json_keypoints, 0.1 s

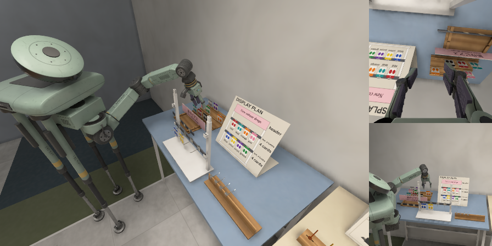R 726 328 243, 26 24 -93, -81 58 -7, 60. Base. Camera 975 -492 747, -32 73 -60, 93 36 -7
{"arm": {"points": [694.8, 298.5, 355.0, 758.2, 304.4, 245.7, 693.4, 351.3, 240.0]}, "base": [0.0, 0.0, 0.000]}

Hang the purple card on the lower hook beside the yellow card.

{"arm": {"points": [695.4, 349.1, 340.5, 761.9, 359.6, 233.4, 697.4, 406.8, 227.9]}, "base": [-0.1, -0.2, 0.000]}
